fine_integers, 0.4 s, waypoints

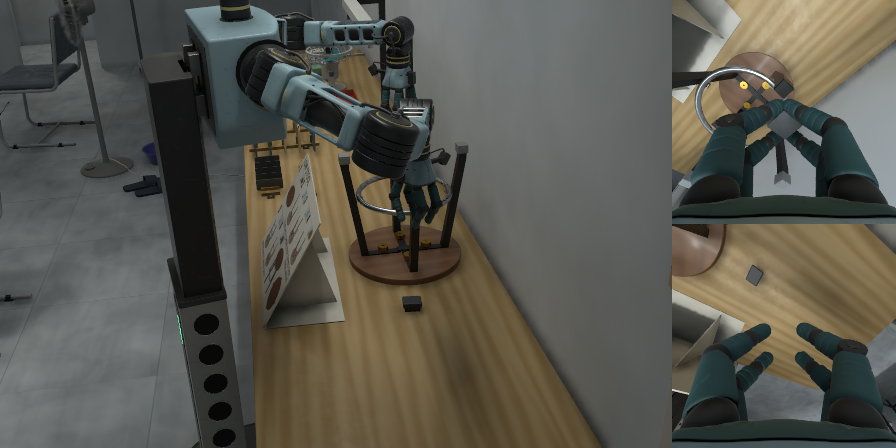R 344 -235 296, -3 -4 -100, 31 -95 3, 25, tips 18 -21 131, 19 21 131, -19 21 131, -19 -21 131. L 494 225 352, 0 0 -100, 83 56 0, 0, tips 19 5 130, 19 -7 130, -19 -7 130, -19 8 130. Base. Camera -217 -1565 1025, 25 85 -46, 95 -31 -5
34411,-23464,29610,30699,4889,-562,2542,1818,-2088,13053,1857,2074,13087,-1857,2072,13078,-1857,-2060,13086,49440,22460,35160,-14686,-27736,-40,0,1863,548,13028,1857,-665,12980,-1857,-670,13022,-1857,843,12994,0,0,0

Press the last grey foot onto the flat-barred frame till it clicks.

34390,-23428,29624,30696,4889,-557,2547,1814,-2093,13050,1857,2083,13082,-1857,2122,13039,-1857,-2101,13054,47958,24335,32708,-15276,-27737,235,0,1663,-2052,11228,2057,3135,9880,-1657,3430,9322,-1657,-3257,9294,2,30,1
